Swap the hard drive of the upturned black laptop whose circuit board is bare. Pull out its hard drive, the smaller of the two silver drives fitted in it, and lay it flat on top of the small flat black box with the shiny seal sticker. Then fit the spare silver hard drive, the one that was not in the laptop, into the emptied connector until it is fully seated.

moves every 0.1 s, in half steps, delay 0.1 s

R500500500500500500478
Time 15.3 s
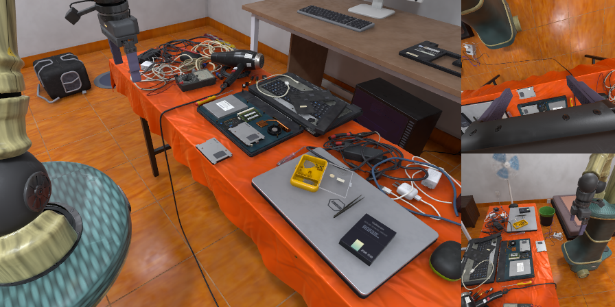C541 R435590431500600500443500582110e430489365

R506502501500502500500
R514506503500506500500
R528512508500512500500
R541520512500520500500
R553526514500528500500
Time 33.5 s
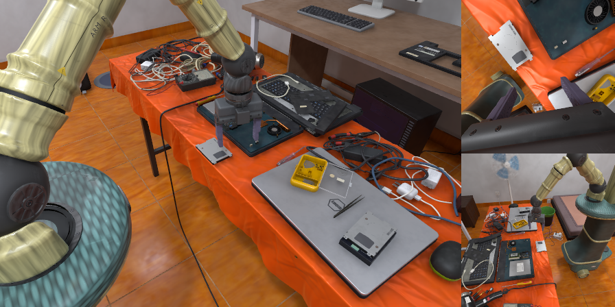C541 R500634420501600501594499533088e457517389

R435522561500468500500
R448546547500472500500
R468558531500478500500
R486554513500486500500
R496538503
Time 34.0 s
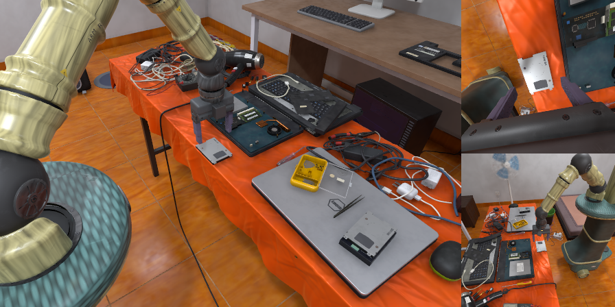C541 R487645433501600500583499556088e453526397

R500520500
R500508500502500501500
hold
hold
hold
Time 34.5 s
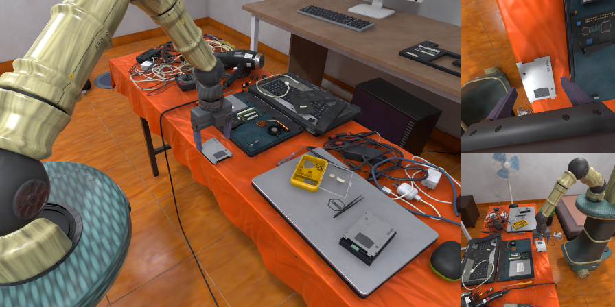C541 R486649433500600501582499558088e454528398

hold
hold
R500508500
R500518500
R500526500
R500528500
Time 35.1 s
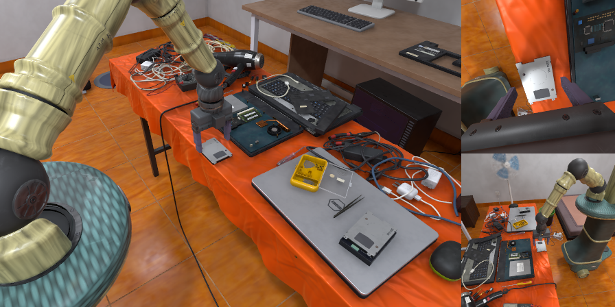C541 R486652433500600500582499558088e455530399

R500526500
R500518500
hold
hold
hold
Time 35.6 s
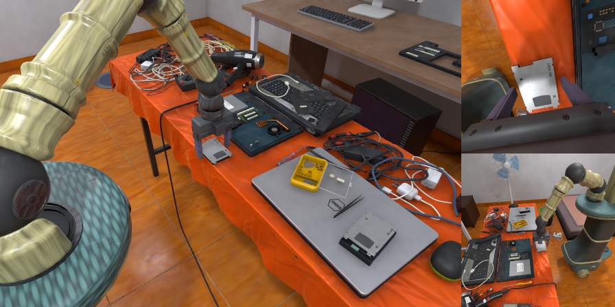C541 R487657433500600501582499558088e456533400

hold
R500500500500500500460
R500500500500500500460
R500500500500500500460
R500500500500500500490
R498498499500500500490
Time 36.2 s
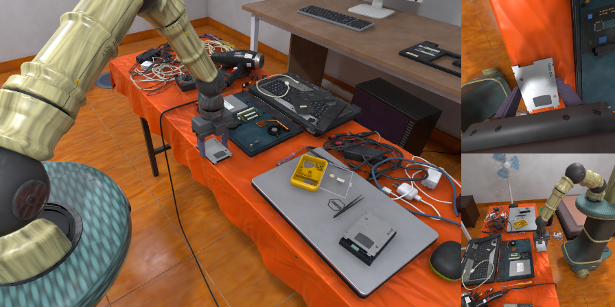C541 R487657433500600500582499558069e456534400

R498490499500500500490
R500478500
R504460502
R511444506
R532440517
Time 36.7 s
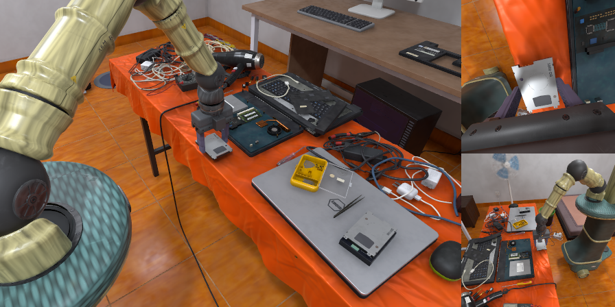C541 R487649433500600501582499558069e454528398

R554446530
R572468540
R579490543
R575504541
R565512536
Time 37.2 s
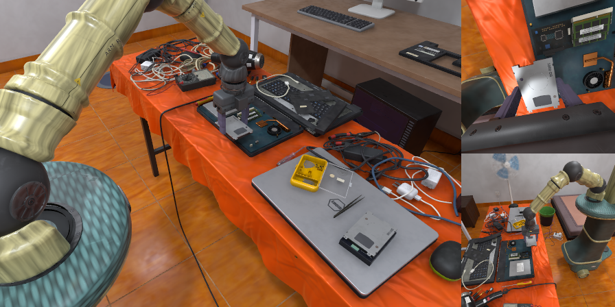C541 R506642444500600500582500558069e463536398

R543522525
R525526513
R509520505
R502510501
R500504500
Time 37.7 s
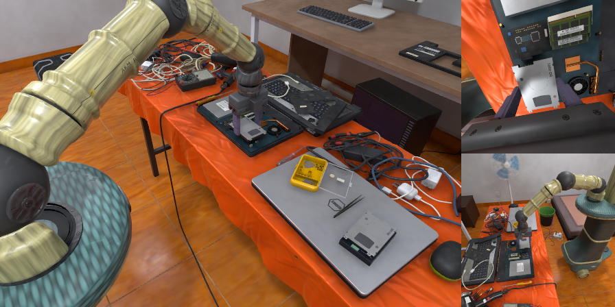C541 R512647447500600500582500558069e468545400

hold
hold
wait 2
R501506498
R501514498
R500516500
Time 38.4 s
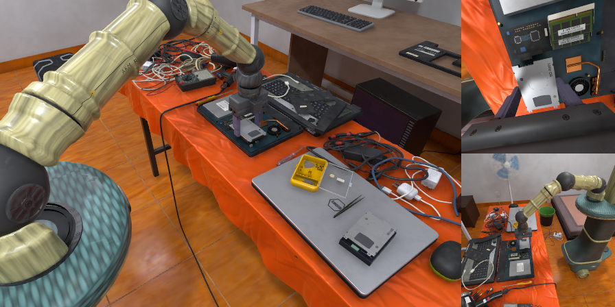C541 R513649447500600500582500558069e468546400

R499514502
R496510503
R495506504
R495502506
R495502506
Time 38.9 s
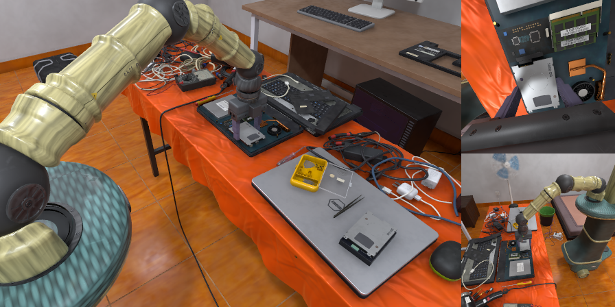C541 R512652448500600500582499558069e468549401

R498504504
R498506504
R498512504
R496518503
R496526503
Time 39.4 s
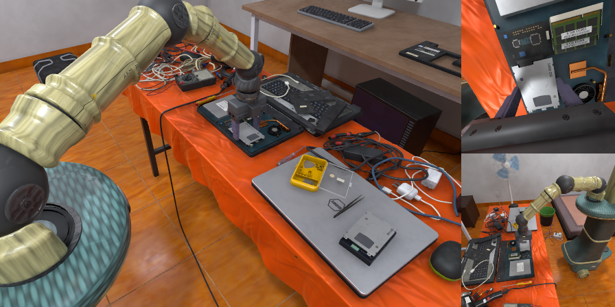C541 R512652448501600500582499558069e468550401

R496534503
R496540503
R496544503
hold
hold
